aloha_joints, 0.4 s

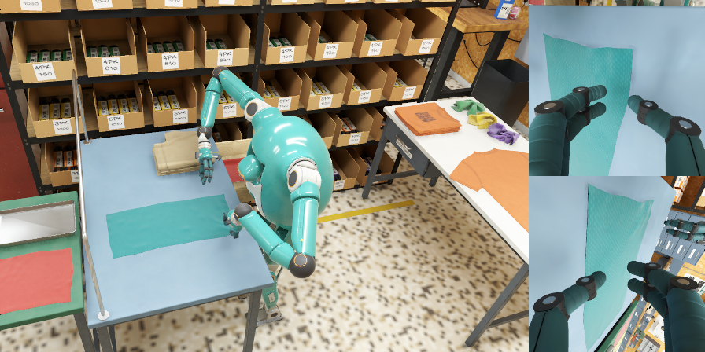R joints 51 96 -82 134 -21 13 55, 293 -171 882, 20 81 -55, -20 58 79, 24, tips 0 -21 146, 12 20 147, -12 20 146. L joints 34 69 -39 142 75 -66 -15, 269 128 872, 2 -51 -86, -8 86 -51, 24, tips 0 21 145, 12 -20 146, -12 -20 146. Torso joints 472. Base. Camera 727 1341 2279, -33 -68 -65, -93 36 10
[0.590, 1.204, -0.681, 2.485, 1.307, -1.145, -0.264, 0.19, 0.000, 0.021, 0.145, 0.012, -0.020, 0.146, -0.012, -0.020, 0.146, 0.889, 1.670, -1.426, 2.346, -0.366, 0.225, 0.962, 0.19, 0.000, -0.021, 0.146, 0.012, 0.020, 0.147, -0.012, 0.020, 0.146, 0.472, 0.000, 0.000, 0.000]

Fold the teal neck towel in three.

[0.649, 1.163, -0.697, 2.491, 1.257, -1.232, -0.106, 0.19, 0.000, 0.021, 0.145, 0.012, -0.021, 0.146, -0.012, -0.020, 0.146, 1.453, 1.657, -2.002, 2.416, -0.671, 0.053, 1.427, 0.19, 0.000, -0.022, 0.145, 0.012, 0.020, 0.146, -0.012, 0.020, 0.146, 0.472, 0.000, 0.000, 0.000]
